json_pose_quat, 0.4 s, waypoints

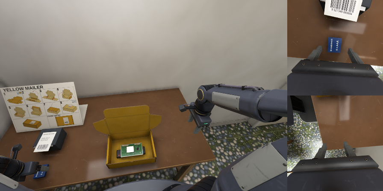R 356 -301 212, 0 0 -100, 100 0 0, 56. L 302 497 52, 20 1 -98, 6 -100 1, 88. Base. Camera 53 -10 766, 70 -10 -71, -13 -99 0
{"right": {"position": [0.356, -0.301, 0.212], "rotation": [0.001, -0.706, -0.708, 0.000], "gripper": 0.056}, "left": {"position": [0.302, 0.497, 0.052], "rotation": [0.000, 0.994, 0.028, 0.102], "gripper": 0.088}, "base": [0.000, 0.000, 0.000]}

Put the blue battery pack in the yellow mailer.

{"left": {"position": [0.309, 0.498, 0.017], "rotation": [-0.002, 0.994, 0.028, 0.104], "gripper": 0.081}}
